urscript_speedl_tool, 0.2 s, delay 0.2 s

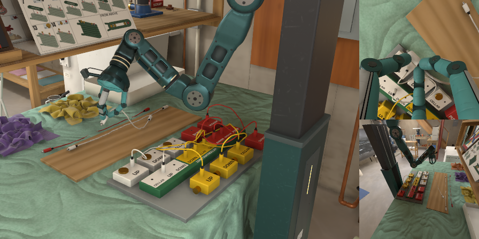R -224 534 1209, -25 97 -2, 33 10 94, 11, tips 0 -23 152, 8 5 149, -8 5 149. Base. Camera 1549, 1 42 91, 100 -2 0

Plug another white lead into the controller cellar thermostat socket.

speedl(in_tool([-0.255, -0.078, 0.065, -0.85, -0.29, -0.08]), a=5)
rq_move(255)
set_thumb([0.000, 0.000, 0.000])
set_index([0.000, 0.000, 0.000])
set_middle([0.000, 0.000, 0.000])
set_base([0.000, 0.000, 0.00])
